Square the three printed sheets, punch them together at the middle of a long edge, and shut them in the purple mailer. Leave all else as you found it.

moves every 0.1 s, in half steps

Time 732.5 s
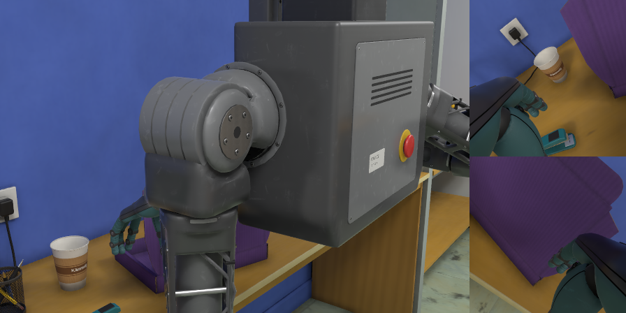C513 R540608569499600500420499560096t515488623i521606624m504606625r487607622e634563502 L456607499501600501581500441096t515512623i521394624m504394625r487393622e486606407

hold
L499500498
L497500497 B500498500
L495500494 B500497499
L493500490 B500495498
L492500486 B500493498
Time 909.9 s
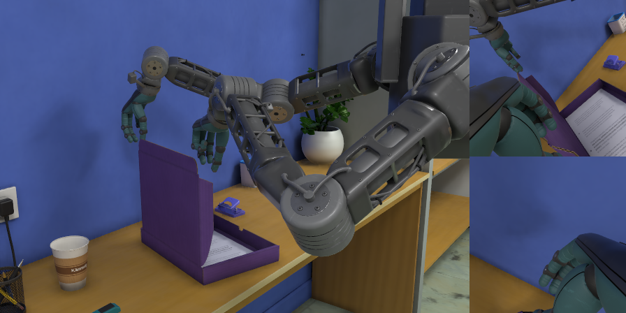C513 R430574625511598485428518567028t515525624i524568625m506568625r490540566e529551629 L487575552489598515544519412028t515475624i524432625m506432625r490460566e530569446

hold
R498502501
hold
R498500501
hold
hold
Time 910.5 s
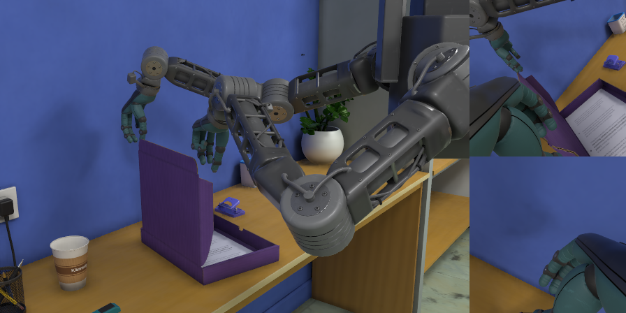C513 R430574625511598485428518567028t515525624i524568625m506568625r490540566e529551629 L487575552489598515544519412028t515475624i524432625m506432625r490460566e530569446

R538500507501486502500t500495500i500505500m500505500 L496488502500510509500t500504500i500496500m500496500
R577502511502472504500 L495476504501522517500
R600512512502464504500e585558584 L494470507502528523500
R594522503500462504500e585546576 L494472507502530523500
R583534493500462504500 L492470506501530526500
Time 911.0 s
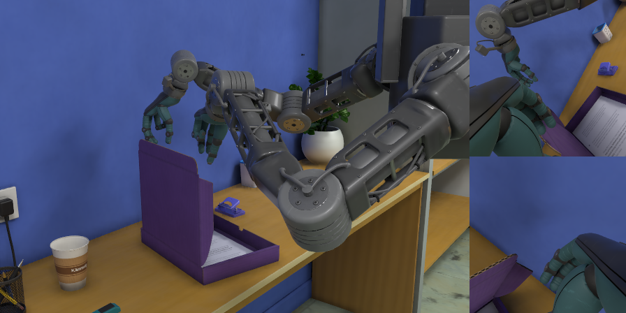C513 R448577627510599489413514548038t515520624i524573625m506573625r490540566e543561643 L485569553477595520522525406036t515479624i524428625m506428625r490460566e529567445

R576544487500464504500 L492470506503530525500
R573554482501464502500 L494472505502528523500
R571556483499464503500 L494472505502528523500
R569556482500462504500 L492472506502528523500
R570556481500464504500 L492478506502528523500
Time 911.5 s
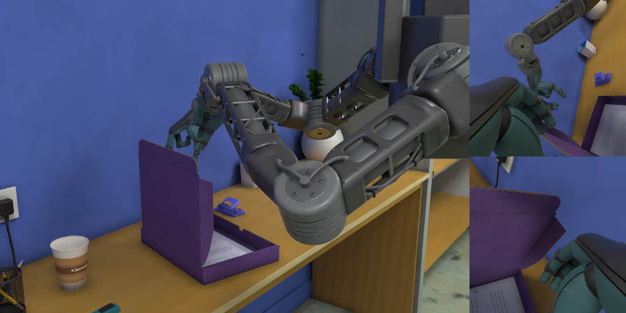C513 R466590623509599493402510518038t515520624i524573625m506573625r490540566e564569654 L483562555463588529493528404036t515479624i524428625m506428625r490460566e527563444

R570558479502464504500 L492480506501528522500
R570556481500464504500 L494482505501528522500
R569556482500464504500 L492484506501526522500
R570556481500464504500 L492490506501526522500
R570558481500464504500 L491494509502528523500
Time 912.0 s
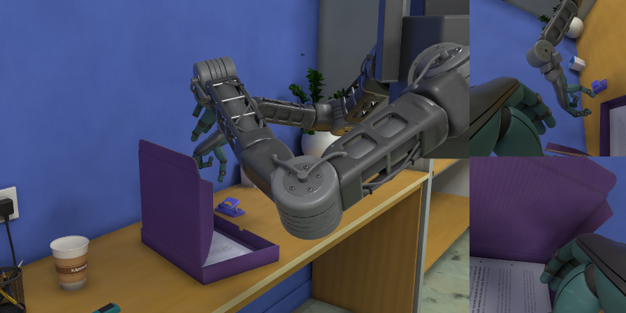C513 R483605618506600497401506488038t515520624i524573625m506573625r490540566e583568662 L480558557455580539465525410036t515479624i524428625m506428625r490460566e526561444

R569556482500464504500 L488498508501530526500
R569556482500464504500 L488502508501532526500
R569556482500464504500 L486508508501532526500
R570558481502464504500 L484516509501532526500
R569556482502464505500 L486524508503530525500
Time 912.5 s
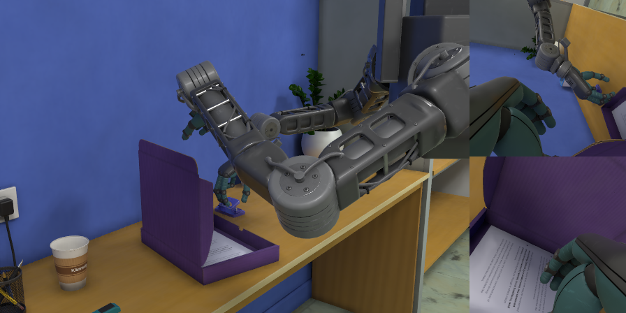C513 R500619613503600500409502458038t515520624i524573625m506573625r490540566e598561668 L477559560451569553437515423036t515479624i524428625m506428625r490460566e525562447

R565558484500466504500 L486528508503530525500
R555558486500470504500 L486530508503528525500
R535562491499482503500 L484528509500530524500
R517558494500492500500 L484526509499528522500
R505540498 L489516505500518515500
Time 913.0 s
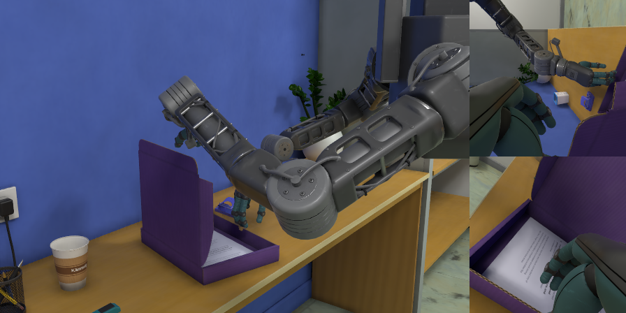C513 R510632611500600500418500443038t515520624i524573625m506573625r490540566e603558669 L474565562453559565420503440036t515479624i524428625m506428625r490460566e525564451

R500516500500498500500
hold
hold
hold
L500500500
R500502500 L499504503
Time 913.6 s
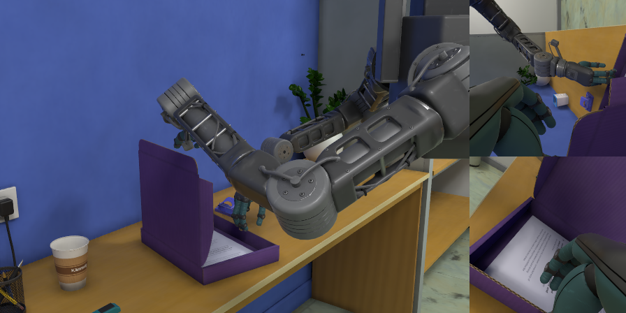C513 R510634611500600500419500442038t515520624i524573625m506573625r490540566e603559669 L473566563453557567418501442036t515479624i524428625m506428625r490460566e525565452

R500512500 L490522516
R500524500 L482542528498500501500
R502532499 L478546534
R502534499 L478536534
R502534499 L477528532
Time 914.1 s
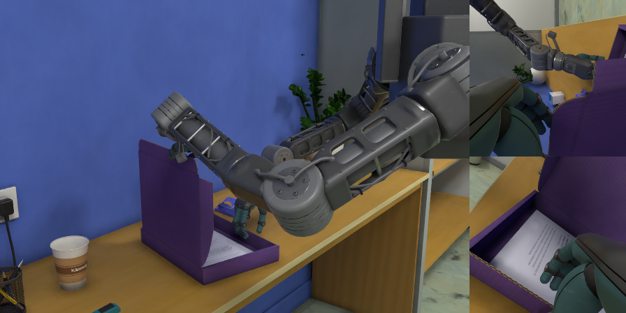C513 R510641611500600500419500442038t515520624i524573625m506573625r490540566e603562667 L469574569453558567418500442036t515479624i524428625m506428625r490460566e524566458

R500532500 L478524530
R500520500 L487516519
hold
hold
hold
R500500500t500505500i500496500m500495500 Lt500494500i500505500m500505500
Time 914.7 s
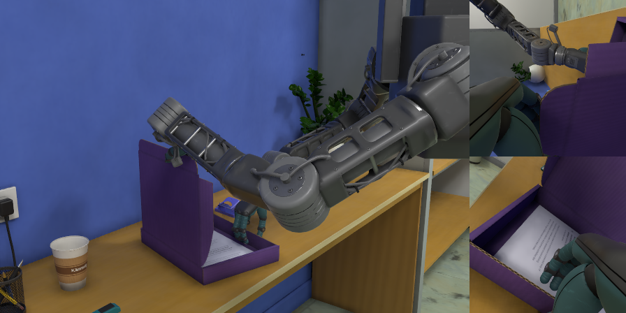C513 R510644611500600500418500442038t515520624i524573625m506573625r490540566e603565666 L466577573453558567418500442036t515479624i524428625m506428625r490460566e524566463

hold
Rm500495500 Lt500494500i500505500m500505500
Rt500504500i500496500m500495500 Lt500495500i500505500m500505500
Rm500495500 Lt500495500i500505500m500505500
Rt500503500i500496500m500495500 Lt500496500i500505500m500505500
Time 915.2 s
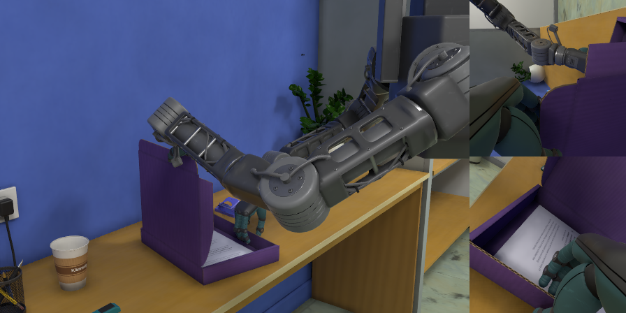C513 R510644611500600500418500442024t515527624i524567625m506564625r490540566e604565666 L466577573453558567418500442018t515469625i524437625m506436625r490460566e524566463

Rt500504500i500496500m500495500 Lt500495500i500505500m500505500
Rm500495500 Lt500495500i500505500m500505500
Rt500504500i500496500m500495500 Lt500495500i500505500m500505500
Rt500504500i500496500m500495500 Lt500495500i500505500m500505500
Rt500504500i500496500m500495500 Lt500495500i500505500m500506500
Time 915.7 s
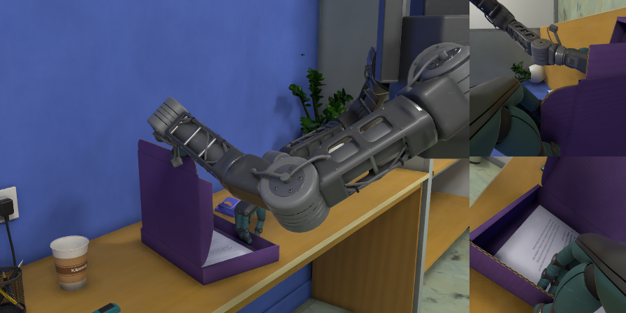C513 R510644611500600500418500442013t515532624i524562625m506558626r490540566e604565666 L467577573453558567418500442005t515463625i524443626m506443626r490460566e524566463

Rt500504500i500496500m500494500 Lt500495500i500506500m500506500
Rt499504500i500496500m500494499 Lt500497500i500503500m500501500
Rt499504500i500496500 Lt501487494i498505497m500505496r500500498
Rt500504500i500496500m500499499 Lt503474488i497510495m499511493r500500497
Rt500499500i500496500 Lt504467482i496515492m498515490r500500497
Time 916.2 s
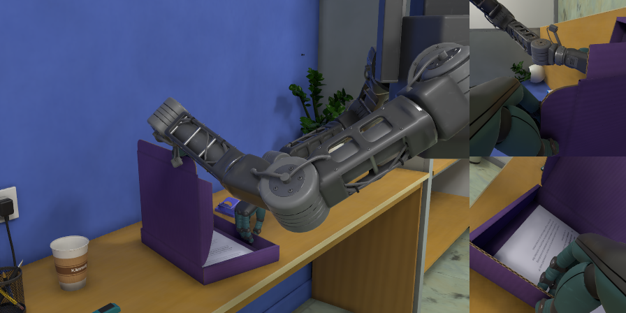C513 R510644611500600500419500442002t515537625i524555625m506553625r490540566e603565666 L466577573453558567418500442000t515459624i523446625m507446625r490460564e524566463

Rt500499500i500495500 Lt504470484m498515492r500500497
Rt500506498i499498499m500497498 Lt504470484i497516493r500500497
Rt502520493i498494497m499491496r500501498 Lm496515492r500500497
Rt504530487i497489494m498486493r500500497 Lt503469484i496515493r500500497
Rt504532484i497486493m498484491r500500497
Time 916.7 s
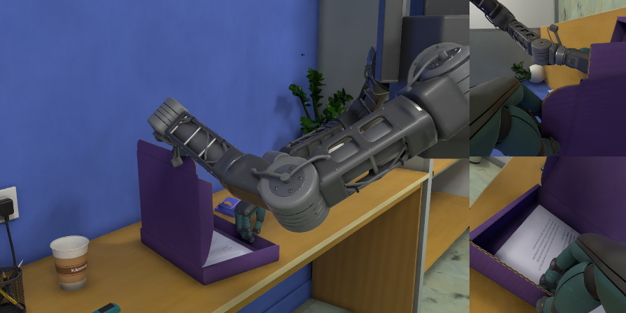C513 R510644611500600500419500442000t515539624i523552624m508552625r490541564e604565666 L467577573453557567418500442000t517460624i528448625m505447625r490460560e524566463

Rr500500497 Li492513494r500499497
Rr500500497
Ri495487494r500500497
Rm498484490r500500497 Lt505469484i497515493r500499499
L503500503499500503500
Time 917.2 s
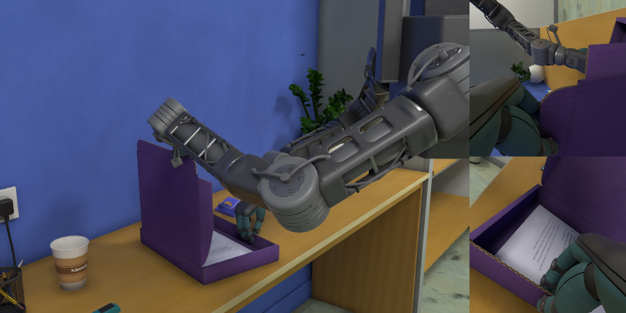C513 R510644611500600500419500442000t514540624i522552624m506552625r490540559e604565666 L466577573453558567418500442000t515459624i522447625m504447625r490458557e524566463

Rm498483490r500501498 L523500516492500512500
L544502533484500523500r500499499
L557506542480500529500e492486497
Rr500501498 L559510543478500530500
L558514541479500531500
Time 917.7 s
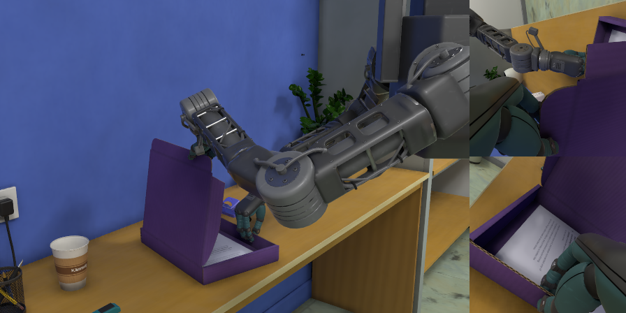C513 R510644611500600500419500442000t514540624i521552624m506552625r490542556e603565666 L477578581441556558421475444000t515459624i523447625m504448625r490457556e522564463

L559518543478500530500
L558524541478500530500
L558528540477500530500
L555532539477500530500
L552536538478500530500t504469484m501513492
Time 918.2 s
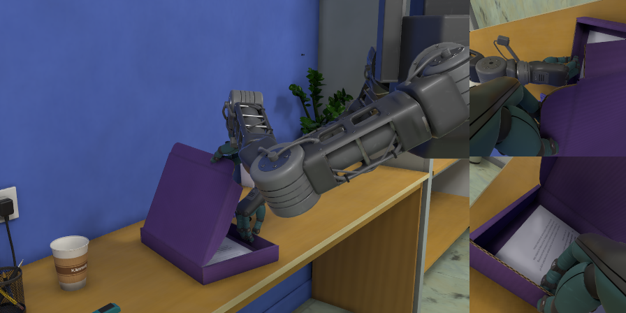C513 R510644611500600500419500442000t514540624i521552624m506552625r490542556e604565665 L491584590427548549432445452000t515459624i523447625m504448625r490457556e521562470

L552540536478500530500
L551544534477500530500
L548548533477500530500
L542546529478500530500
L519526513478500530500
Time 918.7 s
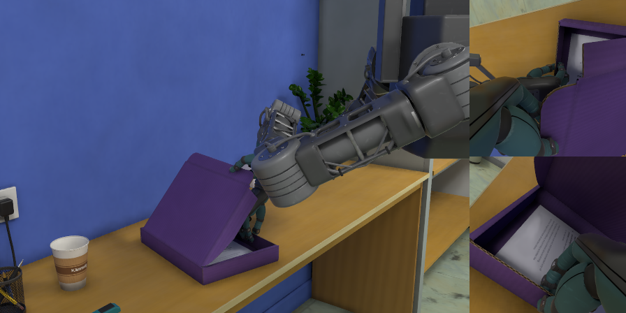C513 R510644611500600500419500442000t514540624i521552624m506552625r490542556e603565665 L502593598417537542447424462000t515459624i523447625m504448624r490457556e521562483

L494502496479500527500
Rt504530485i499487494m498482489r500501500 L477488484479500527500t502469484i497517492m501512493
L476486482479500527500
L476488482479500527500
Ri497488495 L475490483481500526500m501509495
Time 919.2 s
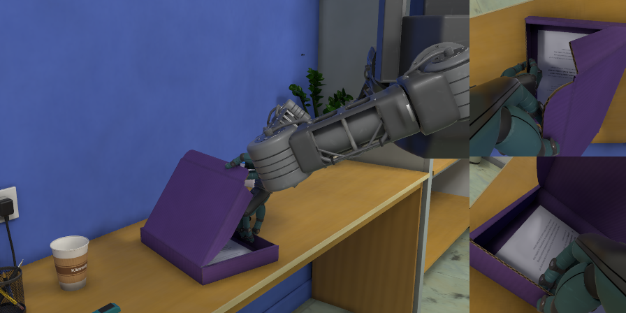C513 R510644611500600500419500442000t515540624i524552625m506552625r490543556e603565665 L498590595410522537469408478000t516460624i522446625m504451623r490457556e519557488

L472490482479500527500e499494507
L471492480479498527500e504508505
L470494478479498527500e504508505
L470496478480498529500t499467483m502506496e503506501
L470496477478498530500e506512499
